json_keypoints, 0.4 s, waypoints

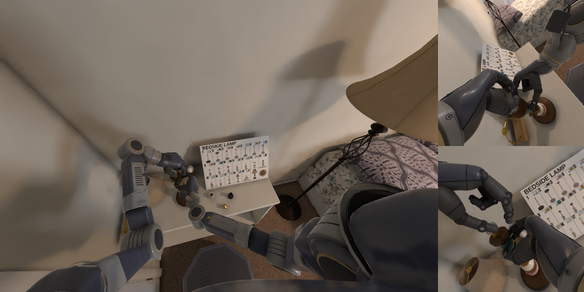R 479 100 226, 58 70 -42, 77 -64 0, 30, tips 15 24 124, 24 69 125, 6 69 125, -10 43 56, -22 42 51. L 479 94 293, 0 -1 -100, -7 100 -1, 18, tips 23 -38 121, 24 -70 125, 6 -72 125, -10 -40 65, -21 -39 59. Base. Camera 107 -18 902, 62 -15 -77, -23 -97 0
{"right": {"points": [409.0, 16.6, 276.0, 459.5, 116.5, 226.0, 498.0, 84.4, 226.0], "thumb": [15.3, 23.8, 124.1], "index": [24.3, 69.0, 125.4], "middle": [6.3, 68.9, 124.9], "ring": [-9.9, 42.6, 55.8], "little": [-21.7, 41.7, 51.0]}, "left": {"points": [479.3, 95.3, 412.7, 478.1, 113.1, 292.5, 480.7, 75.0, 292.9], "thumb": [23.0, -38.1, 120.8], "index": [23.9, -70.2, 125.2], "middle": [6.2, -72.2, 125.1], "ring": [-9.6, -40.2, 65.0], "little": [-21.2, -39.2, 58.8]}, "base": [0.0, 0.0, 0.000]}

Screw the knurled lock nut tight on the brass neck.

{"right": {"points": [407.2, 13.0, 274.0, 466.0, 105.7, 223.2, 488.4, 86.8, 223.1], "thumb": [15.1, 34.2, 122.1], "index": [22.5, 60.3, 123.3], "middle": [6.2, 64.2, 124.2], "ring": [-10.2, 42.4, 55.8], "little": [-21.2, 41.3, 51.1]}, "left": {"points": [481.9, 98.1, 410.3, 463.1, 126.9, 290.1, 501.7, 68.5, 290.4], "thumb": [10.5, -11.1, 123.8], "index": [24.0, -71.2, 125.2], "middle": [6.0, -72.0, 125.2], "ring": [-9.7, -40.3, 65.6], "little": [-21.0, -39.3, 59.4]}, "base": [0.1, -0.1, 0.000]}
